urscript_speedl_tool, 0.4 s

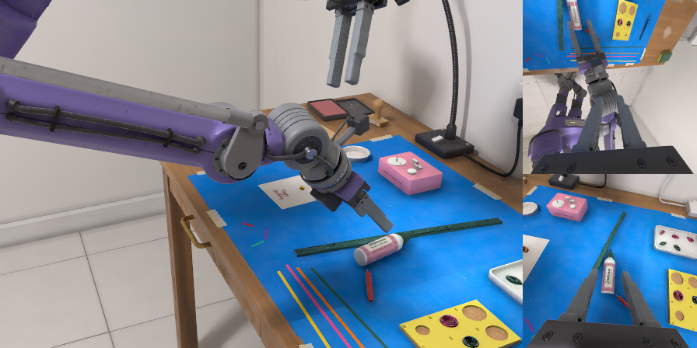R 176 503 811, 55 75 37, 56 0 -83, 44. L 110 262 782, -19 80 -56, 58 -37 -72, 24. Camera 1339, 0 47 88, 100 0 0

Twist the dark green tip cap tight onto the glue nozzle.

speedl(in_tool([0.018, -0.001, -0.044, 0.00, 0.00, 0.00]), a=5) # right
rq_move(115) # right
speedl(in_tool([0.000, 0.000, 0.000, 0.00, 0.00, 0.00]), a=5) # left
rq_move(179) # left
